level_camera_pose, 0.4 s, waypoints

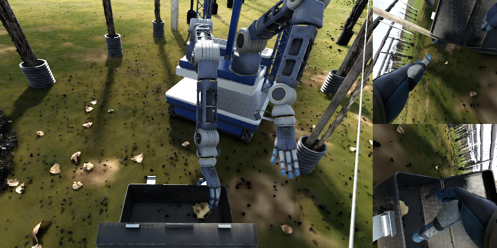R 117 701 471, -27 94 -20, 48 -5 -87, 81, tips 13 -14 102, 18 92 102, 4 93 103, -11 93 101. L 354 512 486, 28 95 -11, 22 5 97, 24, tips 46 -87 63, 22 -121 82, 3 -127 89, -15 -121 82. Camera 848, 3 61 79, 100 -6 0
R529675368473594480548495413081t500500500i500500500m500500500r500500500 L588628372528595489522505597024t500500500i500500500m500500500r500500500

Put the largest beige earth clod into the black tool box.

R526657380473594481548496413080r501500500 Lm500497496
